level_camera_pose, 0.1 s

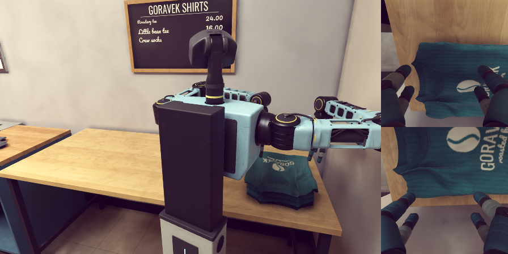R 518 470 931, -9 100 3, 31 0 95, 85, tips 18 -50 131, 19 51 132, -19 51 132, -19 -51 132. L 287 458 970, 0 100 -1, 31 0 95, 98, tips 19 57 132, 19 -57 132, -19 -57 131, -19 57 131. Base. Camera 668, -1 34 94, 100 3 0
R629618483491600503531500595085t500500500i500500500m500500500r500500500 L572614493500600499531500595098t500500500i500500500m500500500r500500500 B500500500

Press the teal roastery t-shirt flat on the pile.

R631619480492600502532501595080t500503499i500498499m500497499r500503499
